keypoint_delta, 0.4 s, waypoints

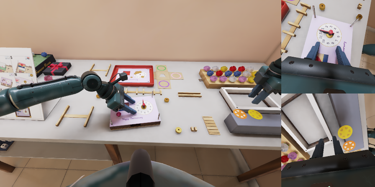R 473 361 348, 0 100 1, -24 0 -97, 27. L -35 414 346, 65 76 8, 12 0 -99, 50. Base. Head 0 44. Camera 458, 0 69 72, 100 0 0

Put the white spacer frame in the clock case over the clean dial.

R572526500492500501510500499 L501512500495503503496504494 B500500500
